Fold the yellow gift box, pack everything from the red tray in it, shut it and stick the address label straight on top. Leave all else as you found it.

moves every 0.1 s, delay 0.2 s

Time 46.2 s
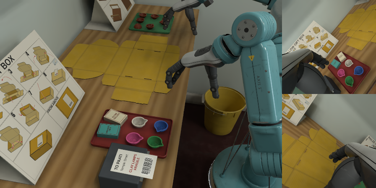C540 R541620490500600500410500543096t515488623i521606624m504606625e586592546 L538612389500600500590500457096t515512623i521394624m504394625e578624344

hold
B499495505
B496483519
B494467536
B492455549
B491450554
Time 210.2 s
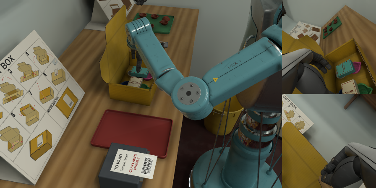C540 R499597500475597503404475514000t514539624i522548625m504549625e564585556 L500643465498600507516508402066t515494624i521413625m504413625e538614378

R469497478500509501500i500502500 L492493464503484490500
R474506491500505501500i500502500 L492493464503484490500
R485507499 L492493465502484490500
L492493465502484490500
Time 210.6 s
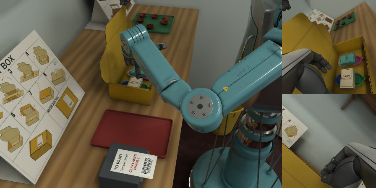C540 R486595491476597507407475527000t514539624i521548625m504549625e555580541 L497640450510599512540508409066t515494624i521413625m504413625e542613366

L492493464503483490500e510491474
L492493465503484490500
L490493471504484491500
L488493477505484492500
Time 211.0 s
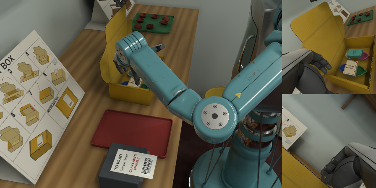C540 R485595491475597507407474527000t514539624i521548625m504549625e555581540 L495637435520596520561503421066t515494624i521413625m504413625e546610356

L485492486506483493500
L483491493508483494500
L482491498509484496500
L482491500508484496500
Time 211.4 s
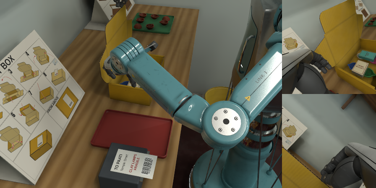C540 R485595491475597507407474527000t514539624i521548625m504549625e555581540 L489633429524591534579503438066t515494624i521413625m504413625e549609352

L481491501508483496500
Rt500503499 L481491502509483496500
L482491502509483497500
L482491501509483497500
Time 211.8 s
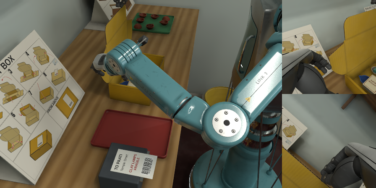C540 R485595491475597507407474527000t514539624i521548625m504549625e555581540 L481629430519584550591504459066t515494624i521413625m504413625e549610353

L482491501509483497500
L482491501509483496500
L482492502509483496500
L483492502508484497500
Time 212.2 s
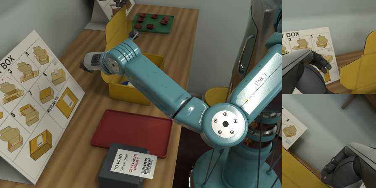C540 R485595491475597507407474527000t514539624i521548625m504549625e555581540 L473625431509576564599502483066t515494624i521413625m504413625e548612354

L490495501505490498500
hold
hold
L500500500
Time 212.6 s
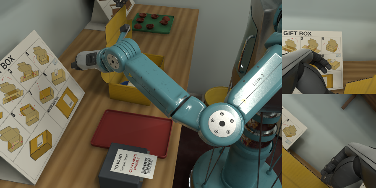C540 R485595491475597507407474527000t514539624i521548625m504549625e555581540 L468622432501571571600500499066t515494624i521413625m504413625e548613357

hold
R499503500
R497508501
R496511501
R496512501
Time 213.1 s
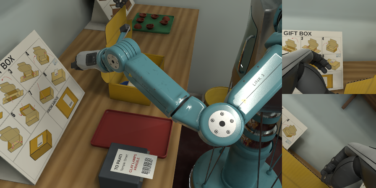C540 R484597491475597507407474526000t514539624i521548625m504549625e555582540 L468622432501571571600500498066t515494624i521413625m504413625e548613357

R500510500
R507506499
R512505497501500502500t501505498i500497498
R515507496502500504500t501506498i500496498m500499499
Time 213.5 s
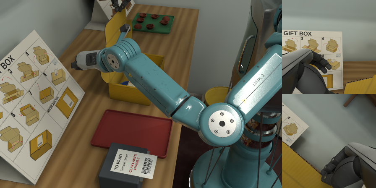C540 R484600491475596507407474527000t514540623i521548625m504549625e555584541 L468622432501571571600500498066t515494624i521413625m504413625e548613357

R516508496502500506500
R517510496502500507500t502507499e504506507
R517513495503500508500i499497499
R517516495503500508500
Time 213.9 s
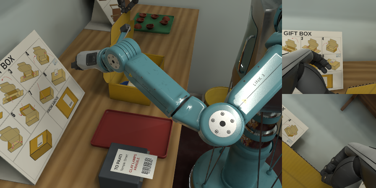C540 R491600489466593509410464526000t513540623i522547624m504550624e557586543 L468622432501571571600500498066t515494624i521413625m504413625e548613357

R518520495503500508500t502507498i499496498
R519526495503500508500
R519532495504500508500
R517535496504500508500
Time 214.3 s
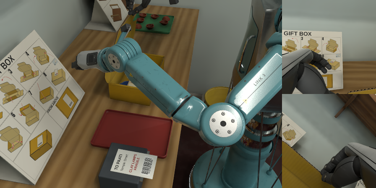C540 R498603487452587512417450524000t513541624i522549625m504551624e558590545 L468622432501571571600500498066t515494624i521413625m504413625e548613357

R515531496504500510500
R513529497504500511500e506518499
R509530498503500512500e505516498
R504531500503500513500e506516497
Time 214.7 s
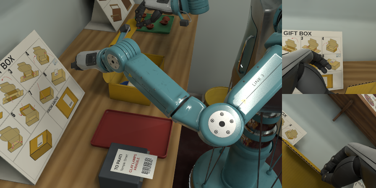C540 R504615485440578517425437521000t514541624i522548625m504550625e560598544 L468622432501571571600500498066t515494624i521413625m504413625e548613357

R499530501504500513500e506516496
R496528502504500512500e505515495
R496521502502500508500t502507498i498497498
R497511501501500504500t502508498i498496499m500497500
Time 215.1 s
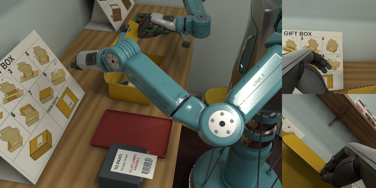C540 R504626485427565521438424517000t514541624i522548625m504550625e562604543 L468622432501571571600500498066t515494624i521413625m504413625e548613356

Rt502509497i499495498m500497499
R500502500t502510497i499493497
Rt503511497i499492497m500496498
Rt503510497i499495498
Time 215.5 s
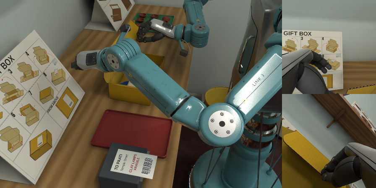C540 R504628485424562521441421517000t513542624i521548625m504550625e563605543 L468622432501571571600500498066t515494624i521413625m504413625e548613357

Rt503510497m500497499
Rt503505498i500499499m500499499
Rt502501499i501501500m501500500
Ri501502500
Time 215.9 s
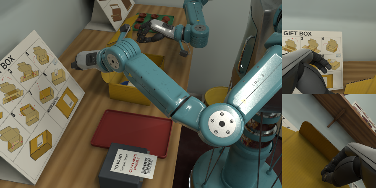C540 R504628485424562521440421517000t513541624i521548625m504549625e563606543 L468622432501571571600500498066t515494624i521413625m504413625e548613357

Rt502503499i501501500
Ri500501500 Lt500499500i500501500m500501500
R508498499t501501499i501505501m500502500e504505501 L501501501500499500500t500494500i500507500m500506500
R520495497499500499500t501493500i501512502m499510501e510515501 L502502503500497500500t500488500i500512500m500512500
R524494504496499496500t501484500i502520501m500514500e517519511 L504502504500496500500t500488500i500512500m500512500
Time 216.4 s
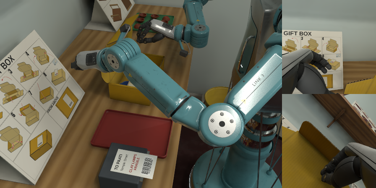C540 R504628485424562521441421517000t513540624i522548625m505550625e564606543 L468622432501571571600500498065t515493624i521414625m504413625e548613356

R519494519492499493500t501483501i501518501m500517500e521511526 L504502503500496500500t500489500i500510500m500511500
R513495532488498490500i499517500m500512500e524498539 L503502503500496500500t500497500i500505500m500505500
R510496537486498488500i499508499e527488546 L504501503500496500500t500498500i500503500m500504500
R510497539486498488500e532483547 L503501503500497500500t500501500i499500500m500501500
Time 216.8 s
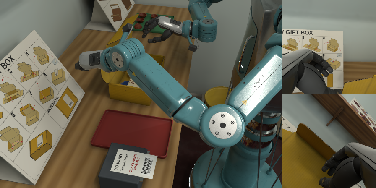C540 R512626490429569515435428522025t514526624i523565627m504566625e572610552 L469623433497571571600500504038t515480625i521428625m504427625e549615357

R510497540486498488500m500501500e536479546 Lt500496499i500503499m500502499
R508497540486497488500t501501500i499500499 L500501500t500497500i500501500m500501500
R506496539485498488500 Lt500496500i500502500m500501500
R504496537484499489500 Lt500493499i500504500m500503500
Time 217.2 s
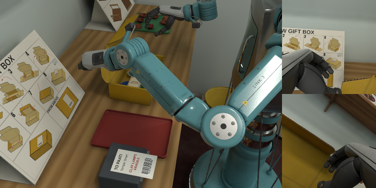C540 R517625505442582497422446533033t514522625i522571626m504570625e587602572 L470624434495571571600500507033t515478624i521430625m504429625e550615357

R500496535483501491500 Lt499500500i500499500m500499500
R496496533483502493500 Lm500499500
R492495531482503495500
R491495530482504496500 Li500499500
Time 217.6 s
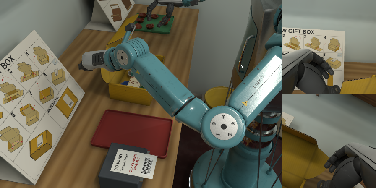C540 R518624520455586477416467542032t515523624i521571625m504570625e603592583 L470624434495571571600500507028t515474624i521431625m504430625e550615357

R490496530482504496500 Lt500501500
R486498526482504496500
R479500519483503497500e500494501
R468503508486503498500
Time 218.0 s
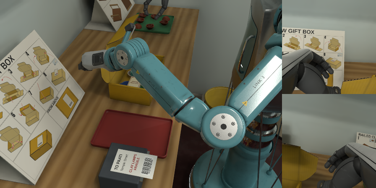C540 R515622531459580457416485553032t515523624i521571625m504570625e612587586 L470624434495571571600500507032t515477624i521430625m504430625e550615357

R456507498488503499500 L500500500
R463508494492503499500
R482504496
hold
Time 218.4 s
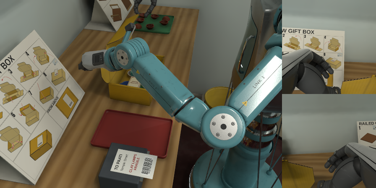C540 R500623533459571443418499558032t515523624i521571625m504570625e602590583 L470624434495571571600500507032t515477624i521430625m504430625e550615357

R500500500500500501500
hold
hold
hold
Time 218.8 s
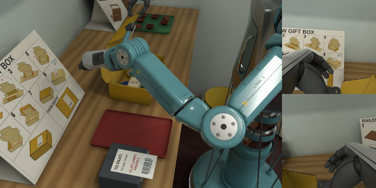C540 R498624533458571443419500559032t515523624i521571625m504570625e601591583 L470624434495571571600500507032t515477624i521430625m504430625e550615357

hold
R501500500
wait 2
R500500499t500501500i500501500m500499500 L500501501t500499500
R498503494t500505500i500496500m500495500 L501504507t500495500i500504500m500505500
R496507489 L503507513
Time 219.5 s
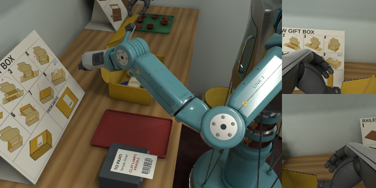C540 R498624532458571443419500558032t515523624i521571625m504570625e601591583 L470624434495571571600500507032t515477624i521430625m504430625e550615357

R495509486t500505500m500495500 L503509516t500495500i500504500m500505500
R495509486t500505500i500496500m500495500 L503509516t500496500i500504500m500505500
R495508485t500504500i500496500m500495500 L504509516t500496500i500504500m500505500
R495508486t500504500i500496500m500495500 L504508515t500496500i500504500m500505500
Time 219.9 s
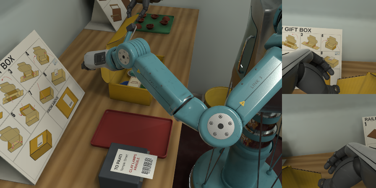C540 R496627528458571443419500558022t515529624i521567625m504565625e597594581 L471627439495571571600500507023t515472624i521434625m504435625e549618361

R497506491500501500500t500504500i500496500m500494500 L502505510t500496500i500504500m500505500
Rt500505500i500496500m500494500 L501502504500499500500t500496500i500504500m500505500
R501500499500501500500t500505500i500496500m500494500 Lt500496500i500504500m500505500
R501499499500501500500t500505500i500496500m500494499 L501500499500499500500t500496500i500504500m500505500
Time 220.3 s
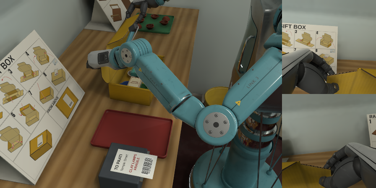C540 R495629523458571443419500559011t516534625i521562625m504558626e595596579 L472629444495571571600500507012t515467624i521439625m504441625e549620364

R501500500500502500500i500496500m500499499 L501500499500499500500t500496500i500505500m500505500
R501500500t500500499i500496500 L501500500500499500500i500505500m500501500
R501500499500501500500i500495500 L501500500500499500500t500501500i500505500m500500499
R502500499500502500500i500495500 L502501500500497500500i500505500
